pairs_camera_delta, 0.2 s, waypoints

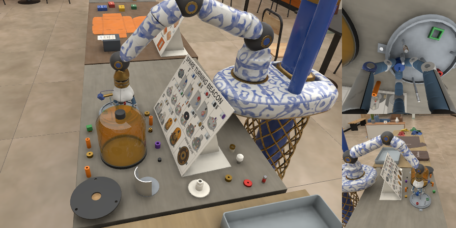R -201 2 1129, -3 80 60, 6 -60 80, 19, tips 0 -16 146, 15 10 146, -16 9 146. Base. Camera 722, 4 -80 -60

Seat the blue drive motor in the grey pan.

position x=+0 y=+0 z=+0 grip=+2 thumb thumb_x=+0 thumb_y=-1 thumb_z=+0 index index_x=+1 index_y=+0 index_z=+0 middle middle_x=-1 middle_y=+0 middle_z=+0 | base forward=+0 left=+0 turn_left=+0.0
